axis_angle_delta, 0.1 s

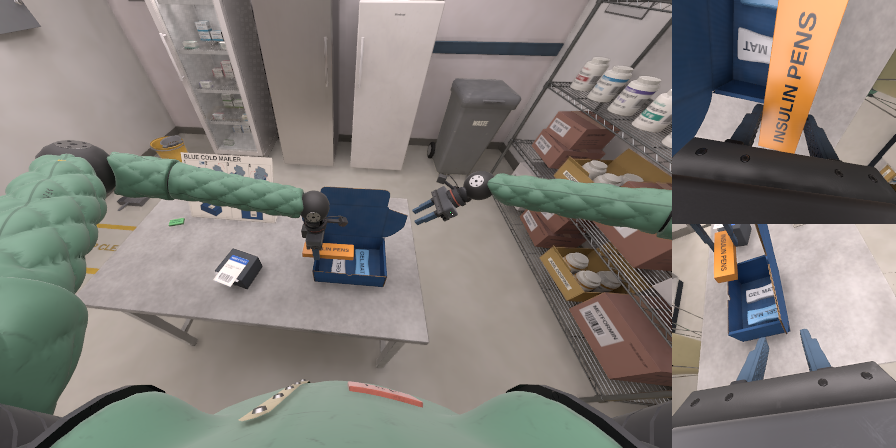R 690 -296 222, 5 71 -70, 100 -9 -3, 45. L 589 60 164, 0 0 -100, -100 10 0, 56. Base. Head 0 49. Camera 143 -3 812, 65 0 -76, 0 -100 0

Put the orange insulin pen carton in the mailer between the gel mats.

right position: 0.0 0.0 0.0; rotation: -0.98 -0.05 0.17 0.1
left position: 1.6 -5.0 -2.9; rotation: -0.62 0.62 0.48 0.2; gripper: 5.4
base: 0.0 0.0 0.0
head: 0.2 0.0
